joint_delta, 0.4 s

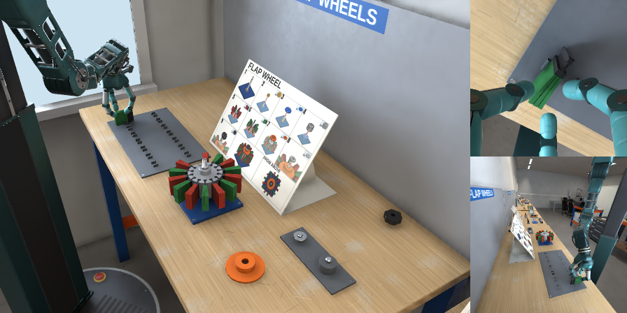R joints -99 16 75 31 -65 126, -36 424 59, 0 0 -100, 83 -56 0, 35, tips 0 -25 152, 22 13 152, -22 13 152. Torso joints 831. Base. Camera 833 -650 765, -31 77 -56, 93 37 0

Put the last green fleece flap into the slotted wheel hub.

R501503476507517484487t500508500i494497500m504497500 B500500500
